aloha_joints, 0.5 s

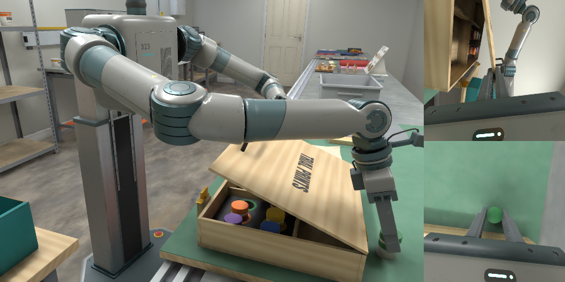R joints 78 21 -78 58 -112 72 -154, 858 -184 42, 34 6 -94, 17 -98 0, 39. L joints 49 52 -71 121 -27 15 -160, 513 10 170, 17 -99 0, 37 6 93, 6. Torso joints 671. Base. Camera 809 -828 447, -46 82 -35, 87 50 1
[0.852, 0.902, -1.248, 2.104, -0.477, 0.267, -2.787, 0.05, 1.359, 0.373, -1.362, 1.006, -1.963, 1.257, -2.680, 0.31, 0.671, 0.000, 0.000, 0.000]

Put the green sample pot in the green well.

[0.850, 0.905, -1.246, 2.104, -0.472, 0.272, -2.783, 0.05, 1.382, 0.385, -1.355, 1.027, -1.951, 1.282, -2.675, 0.27, 0.671, 0.000, 0.000, 0.000]
